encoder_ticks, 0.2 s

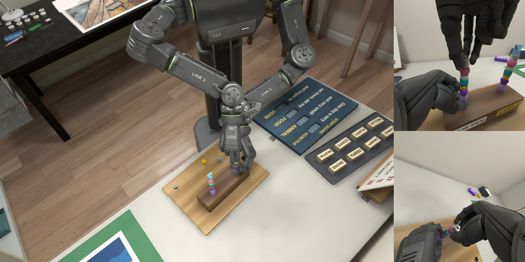R joints 109 27 -126 93 65 -61 98, 609 -147 167, -1 0 -100, 93 -36 -1, 15, tips 13 26 104, 20 54 105, 4 53 105, -9 36 47, -18 35 43. L joints 62 0 -89 71 7 -61 134, 607 -145 81, 36 -57 -74, -88 -48 -5, 11, tips 13 -27 105, 20 -51 105, 4 -50 104, -9 -36 47, -18 -35 43. Torso joints 719. Base. Camera 1081 -286 906, -64 5 -77, 23 97 -13
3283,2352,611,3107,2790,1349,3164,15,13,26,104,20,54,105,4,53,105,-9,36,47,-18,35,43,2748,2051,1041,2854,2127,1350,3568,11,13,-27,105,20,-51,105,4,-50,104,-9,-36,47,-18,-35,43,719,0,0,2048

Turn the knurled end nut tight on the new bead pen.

3263,2460,640,3127,2804,1571,2760,23,13,22,104,20,56,105,5,57,105,-9,35,52,-17,33,47,2748,2051,1041,2853,2126,1351,3569,0,14,-39,101,19,-45,103,4,-46,102,-9,-36,47,-18,-35,43,719,0,0,2048
